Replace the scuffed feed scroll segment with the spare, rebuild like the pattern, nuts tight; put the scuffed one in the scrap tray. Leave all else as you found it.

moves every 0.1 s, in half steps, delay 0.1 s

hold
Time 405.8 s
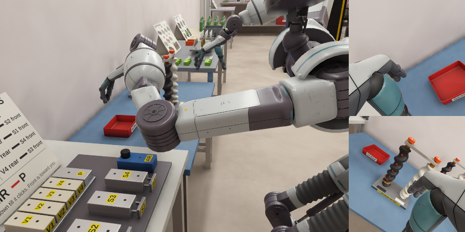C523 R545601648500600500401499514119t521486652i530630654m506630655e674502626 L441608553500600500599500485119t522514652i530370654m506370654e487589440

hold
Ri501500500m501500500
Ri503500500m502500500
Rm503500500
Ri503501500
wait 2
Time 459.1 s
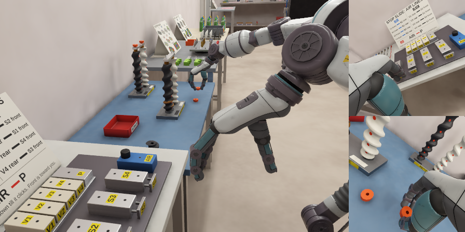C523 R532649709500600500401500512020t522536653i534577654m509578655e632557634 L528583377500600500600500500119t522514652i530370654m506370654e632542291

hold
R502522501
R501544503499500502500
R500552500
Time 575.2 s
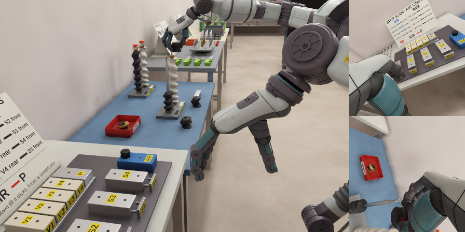C523 R494567633485587547405500469037t521528653i534582654m509588654e635538635 L528583377500600500600500500119t522514652i530370654m506370654e631542291

R444500481
R471504490
hold
hold
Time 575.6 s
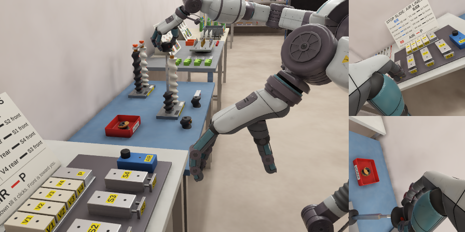C523 R486567631485587547405500470037t521528653i534582654m509588654e627539634 L528583377500600500600500500119t522514652i530370654m506370654e631542291

hold
R500518500503498502500
R502536501
R503546502
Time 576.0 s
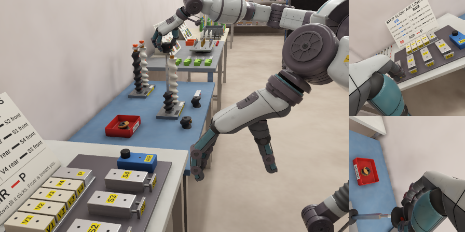C523 R486571631484586549405500469037t521528653i534582654m509588654e629539635 L528583377500600500600500500119t522514652i530370654m506370654e632542291

R502546501
R503560499
R501578498
R500594500
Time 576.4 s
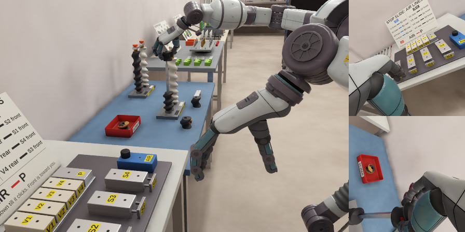C523 R486581631484586549405500469037t521528653i534582654m509588654e630540635 L528583377500600500600500500119t522514652i530370654m506370654e632542291

R500604500
R502612501
R503612499
R503604499
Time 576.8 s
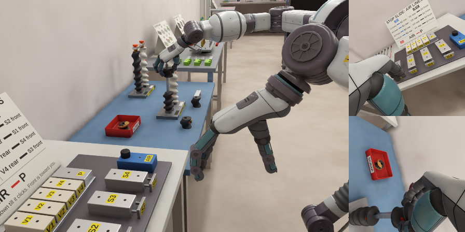C523 R486603631484586549405500469036t521528653i534582654m509589654e630542635 L528583377500600500600500500119t522514652i530370654m506370654e632542291

R503594499
R503570499
R503548499
R503522499t502512498
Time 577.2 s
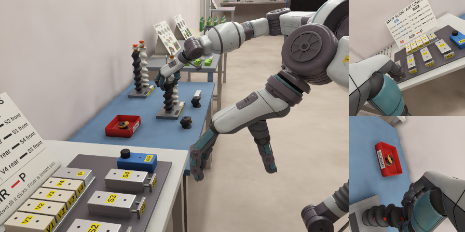C523 R486622631484586549405500469036t521528653i534582654m509589654e627546634 L528583377500600500600500500119t522514652i530370654m506370654e632542291

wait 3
Rt501506499i499497499m500495499
R503500499t500501500i500500501m500499500
Rt500499500i500501500m500501500
hold
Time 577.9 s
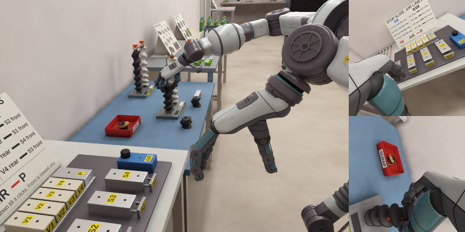C523 R486623631484586549405500469039t521528653i534584655m509591655e627546634 L528583377500600500600500500119t522514652i530370654m506370654e632542291

Rt500499500i500501499m500500499
Rt500498500m500500499
Rt500494500i500505500m500504500
Rt501491500i500514500m500509500
Rt501489500i500516500m500512500
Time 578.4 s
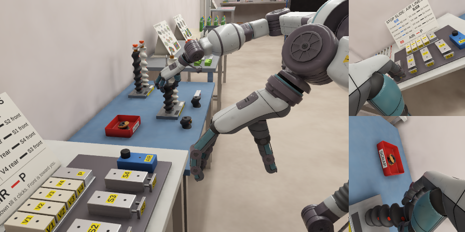C523 R486623631484586549405500469046t521524653i534587654m509594654e627546634 L528583377500600500600500500119t522514652i530370654m506370654e632542291

Rt501490500i500514500m500510500
Rm500504500
hold
Rm500499500
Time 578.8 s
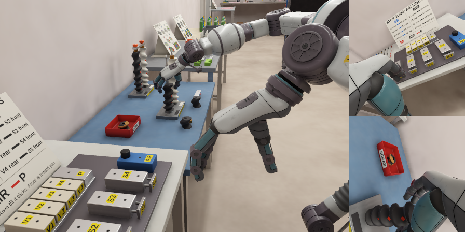C523 R486623631484586549405500469070t522513653i534603654m509604654e627546634 L528583377500600500600500500119t522514652i530370654m506370654e632542291

hold
R503496490
R509490473
R516484452
R524478431
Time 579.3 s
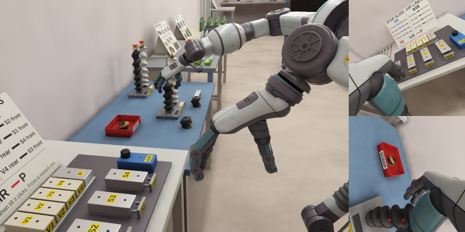C523 R488621627484586549405500469071t522512653i534603654m509604654e628545634 L528583377500600500600500500119t522514652i530370654m506370654e632542291

R531490419
R537512415
R541536417
R541550422498500499500
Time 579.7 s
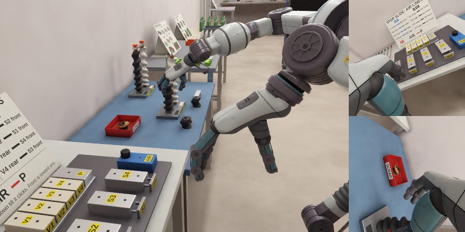C523 R494620612484586549405500469071t522512653i534604654m509604654e630545635 L528583377500600500600500500119t522514652i530370654m506370654e632542291

R540560424
R540562426e487512499
R540560426e479510497
R538554430498500499500e480516495
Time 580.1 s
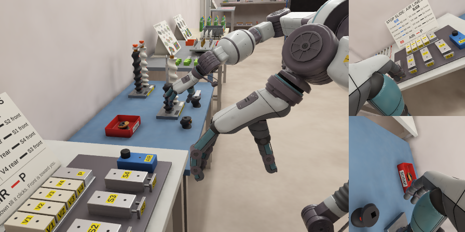C523 R503634594484586548405500469071t522512653i534604654m509604654e627547634 L528583377500600500600500500119t522514652i530370654m506370654e631542291

R533548438e478520494
R527540453
R514522471
R507510488
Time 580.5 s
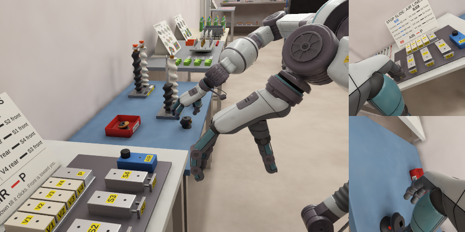C523 R510643583484586548405500469071t522512653i534604654m509604654e624551633 L528583377500600500600500500119t522514652i530370654m506370654e631542291

hold
hold
R500500500
R499510506
R496528519500502500500
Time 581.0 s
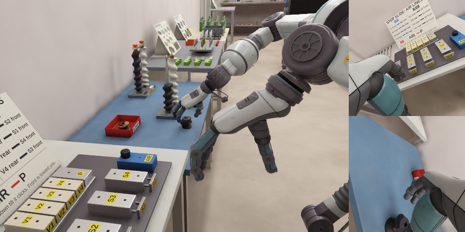C523 R510644582484586548405500469071t522512653i534604654m509604654e624551633 L528583377500600500600500500119t522514652i530370654m506370654e632542291

R493542528
R490548533
R489544535
R490532533
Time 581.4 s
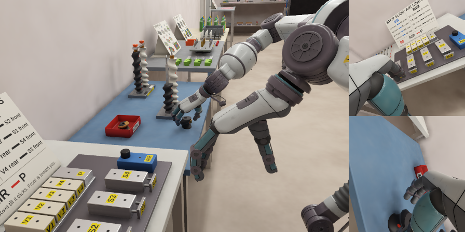C523 R508652588485587548405500470071t522512653i534604654m509604654e623553633 L528583377500600500600500500119t522514652i530370654m506370654e632542291

R494518527
R497508512
hold
hold
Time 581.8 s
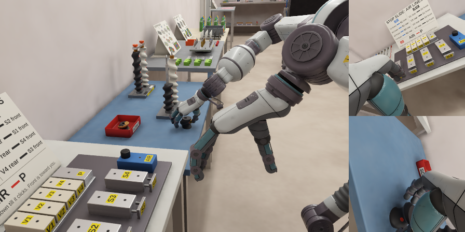C523 R507656592485587548405500470071t522512653i534604654m509604654e623554633 L528583377500600500600500500119t522514652i530370654m506370654e632542291

hold
R499500502t500505500i500496500m500497500
Rt500506500i500494500m500495500
Rm500495500
Rt500505500i500495500m500495500
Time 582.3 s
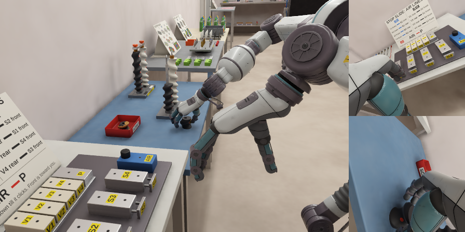C523 R507656592485586548405500470062t522517653i534599654m509600654e623554633 L528583377500600500600500500119t522514652i530370654m506370654e632542291

Ri500495500m500495500
Rt499503500i500495500m500495500
Rt499503500i500495500m500495500
Rt500503500i500495500m500495500
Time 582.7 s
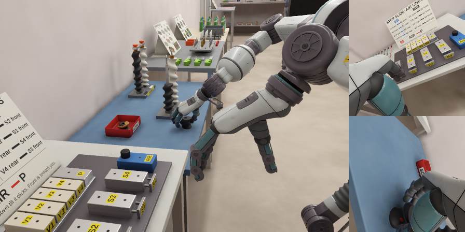C523 R507656592485586548405500470053t521521653i534593654m509594654e623554633 L528583377500600500600500500119t522514652i530370654m506370654e631542291

Rt500504500i500496500m500495500
Rt500504500i500496500m500495500
Rt500504500i500496500m500495500
Rt500504500i500496500m500495500
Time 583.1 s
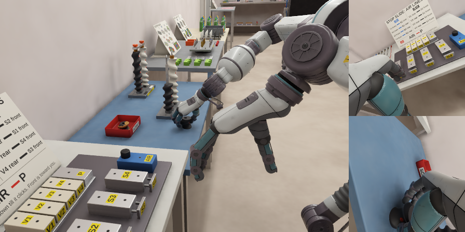C523 R507656592485586548405500470043t521525653i534588654m509588655e623554633 L528583377500600500600500500119t522514652i530370654m506370654e631542291

Rt500499500i500496500m500501500
Ri500496500
R500500500i500496500m500501499
Rt500501500i499500500m500499499
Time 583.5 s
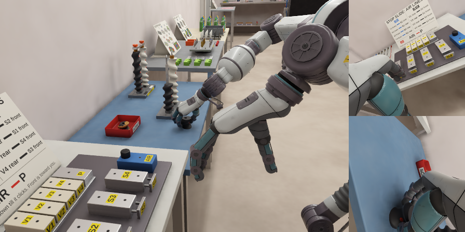C523 R507656592485586548405500470042t521524653i534583654m509589655e623554633 L528583377500600500600500500119t522514652i530370654m506370654e631542291

Rt500507499i499499499m500496499
R500496500t501513498i499497499m500494499
R500474500t501515498i499494499m500493499
R500446500m500493498
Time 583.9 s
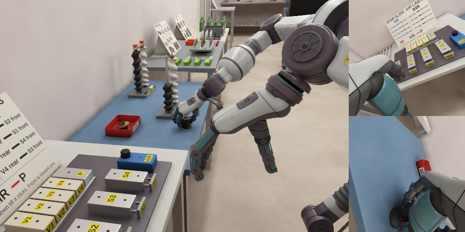C523 R507655592485586548405500470038t522527653i533583654m509588654e624553633 L528583377500600500600500500119t522514652i530370654m506370654e632542291

R498416503i499493498m500491497
R494398506t500510498m500492497
R489390519t500512498m500491497
R484392528
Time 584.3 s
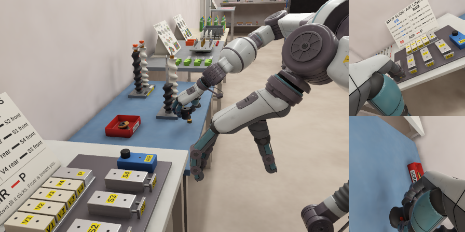C523 R506640593484586548405500470037t522528653i533583654m509588654e628548634 L528583377500600500600500500119t522514652i530370654m506370654e631542291

R479394536
R477396540m499492498
R477396540
R476396542
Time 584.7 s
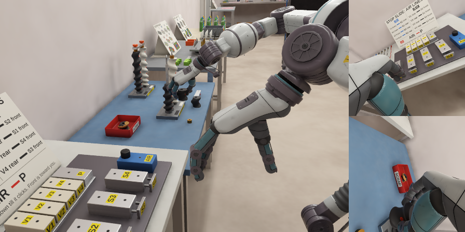C523 R502615601484587548405500469037t522527653i533583654m509587654e635542635 L528583377500600500600500500119t522514652i530370654m506370654e632542291

R476396542
R476396542
R477396540
R479398541
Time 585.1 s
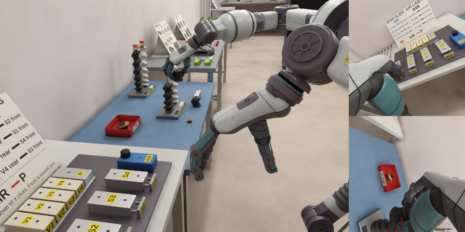C523 R498596608485587548405500469037t522527653i533583654m508587654e635540635 L528583377500600500600500500119t522514652i530370654m506370654e632542291

R477396540
R475400543
R468414555
R464438567e470496499
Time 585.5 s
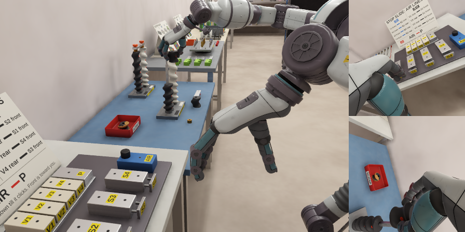C523 R492572619485587547405500469037t522527653i533583654m508587654e631539635 L528583377500600500600500500119t522514652i530370654m506370654e631542291

R465468561e473496498
R474494549e482500499
R485506526e490504501
Re497500501
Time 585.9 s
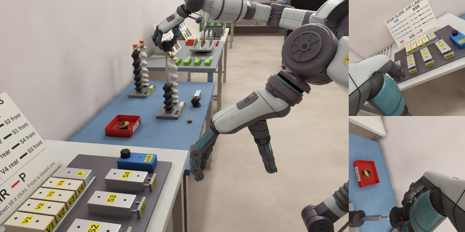C523 R486566630485587547405500470037t522527653i533583654m508587655e627539634 L528583377500600500600500500119t522514652i530370654m506370654e631542291

R500496500t499512498i500494499
hold
R502504501502498501500
R503516499504494500500
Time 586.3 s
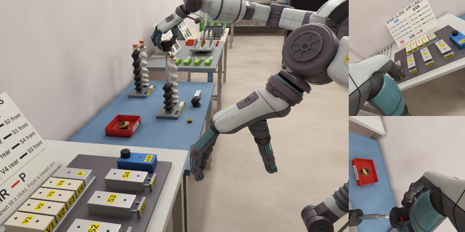C523 R486566631485587548405500469036t521528653i534582654m508588655e627539634 L528583377500600500600500500119t522514652i530370654m506370654e632542291

R503530499506490501500
R503536499505492503500
R502536501
R501544498
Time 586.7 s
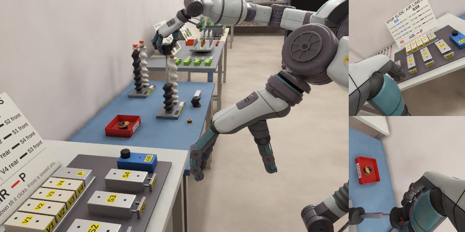C523 R486571631481585550406500465036t521528653i534582654m508588655e629539635 L528583377500600500600500500119t522514652i530370654m506370654e632542291

R501558498
R500570500
R502580501
R502590501
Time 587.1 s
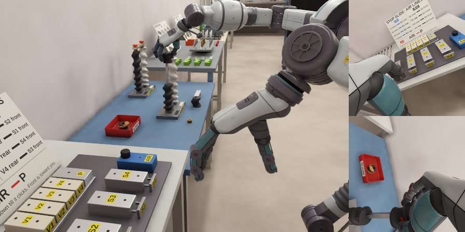C523 R486585631481585550406500465036t521528653i534582654m508588655e631541635 L528583377500600500600500500119t522514652i530370654m506370654e632542291

R500594500
R500588500i499495499m500491497
R501574498
R503552499
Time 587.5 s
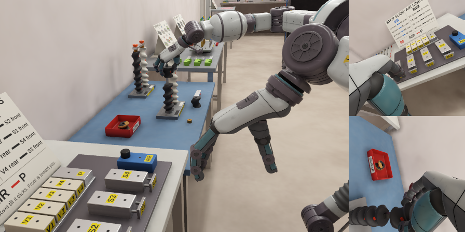C523 R486604631481585550406500465036t521528653i534582654m508588655e630543635 L528583377500600500600500500119t522514652i530370654m506370654e632542291

R503534499
R502516501
hold
hold
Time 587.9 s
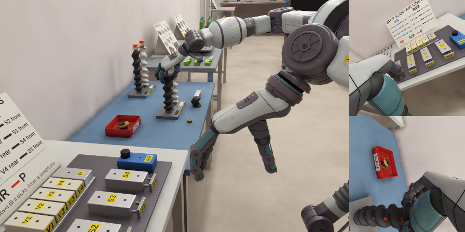C523 R486610631481584550406500465036t521528653i534582654m508588655e630544635 L528583377500600500600500500119t522514652i530370654m506370654e632542291

hold
R500500500t500506499i499498499m500495498
Rt500499500i500499500m500499500
Ri500501500m500501500
hold
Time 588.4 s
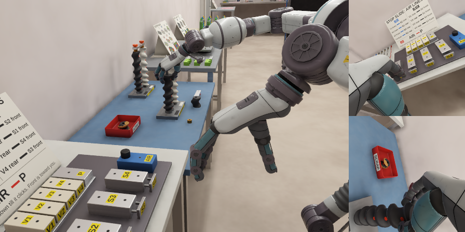C523 R486610631481585550407500465038t521527653i534583654m508589655e630544635 L528583377500600500600500500119t522514652i530370654m506370654e632542291

Rt500499500i500501500m500501500
Ri500501500m500501500
Rt500495500i500506500m500505500
Rt500491500i500514500m500509499
Rt500489500i499515500m500510499
Rt501489500i499514500m501510500
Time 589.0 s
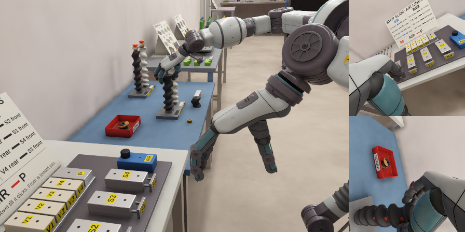C523 R486610631481584550407500465058t521518653i534596655m508598654e630544635 L528583377500600500600500500119t522514652i530370654m506370654e632542291

Rt501494500m501505500
Rt500498500
Ri500501500
hold
R504496489
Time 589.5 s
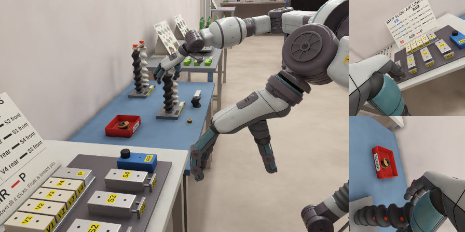C523 R486610631481584550407500465070t521513653i533603655m509603654e630544635 L528583377500600500600500500119t522514652i530370654m506370654e632542291

R512490472
R519482451
R525474436
R535480435
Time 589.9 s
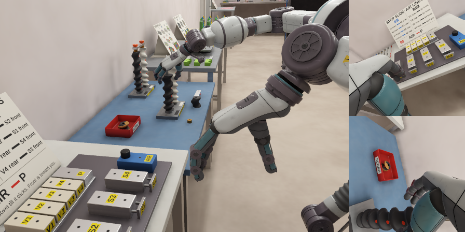C523 R489608624481584550407499464070t521513653i533603655m509603654e632543635 L528583377500600500600500500119t522514652i530370654m506370654e631542291

R546500448498502499500
R559528474
R573550498498502499500
R578562522497502498500e562484501 Le502500501
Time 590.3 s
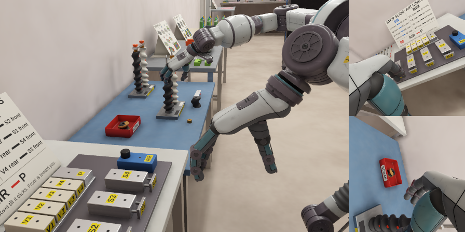C523 R499610615481585550406499465070t521513653i533603655m509603654e640539636 L528583377500600500600500500119t522514652i530370654m506370654e632542291

R569564545497502498500
R556562563
R549564575498502499500
R544560579498502499500
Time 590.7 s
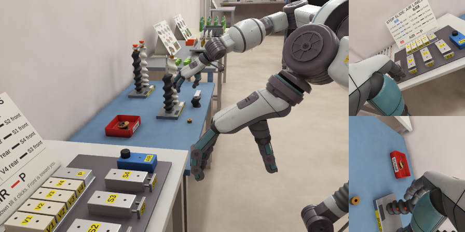C523 R512621623482585549406500467070t521513653i533603655m509603654e649537636 L528583377500600500600500500119t522514652i530370654m506370654e632542291

R545560582498502499500
R543558581498502499500e522496499
R543556578498502499500
R537548568498502499500
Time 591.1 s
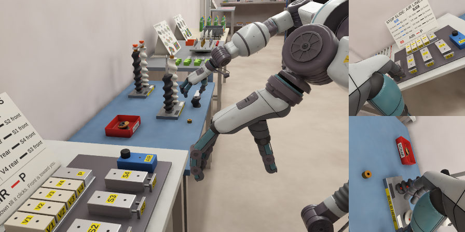C523 R522635642484586548405500468070t521513653i533603655m509603654e656534635 L528583377500600500600500500119t522514652i530370654m506370654e632542291

R530540552
R517522531500502500500
R507510511
R501502503
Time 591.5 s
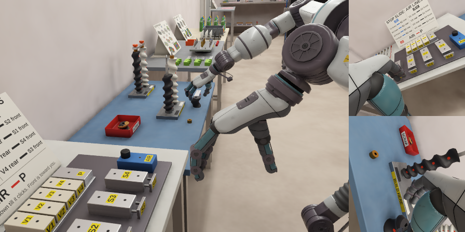C523 R528643651485587548405500469070t521513653i533603655m509603654e656534635 L528583377500600500600500500119t522514652i530370654m506370654e632542291

hold
hold
R496518511
R493536524
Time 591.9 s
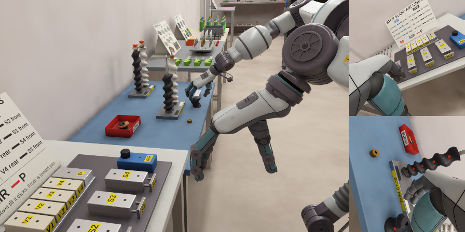C523 R528644652485586548405500469070t521513653i533603655m509603654e655534635 L528583377500600500600500500119t522514652i530370654m506370654e632542291

R490546533
R490546538
R489538535
R491526532500502500500
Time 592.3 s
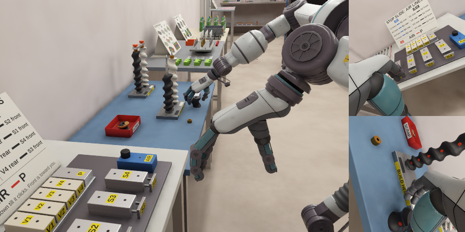C523 R525653660485587548405500469070t521513653i533603655m509603654e649538636 L528583377500600500600500500119t522514652i530370654m506370654e632542291

R494512518
hold
hold
hold
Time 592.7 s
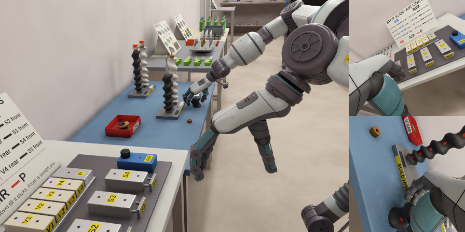C523 R525655662485587548405500470070t521513653i533603655m509603654e647539636 L528583377500600500600500500119t522514652i530370654m506370654e632542291

Rt500503500i500498500m500498500
R497500501t500506500i500495500m500495500
hold
Rt500505500i500495500m500495500
Rt500504500i500495500m500495500
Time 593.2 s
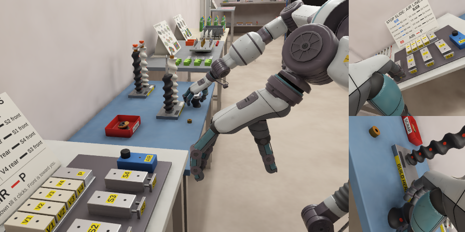C523 R524655662485587548405500470061t521517653i533599655m509599654e647539636 L528583377500600500600500500119t522514652i530370654m506370654e632542291

Ri500495500m500495500
Rt500503500i500495500m500495500
Rt500503500i500495500m500495500
Rt500504500i500495500m500495500
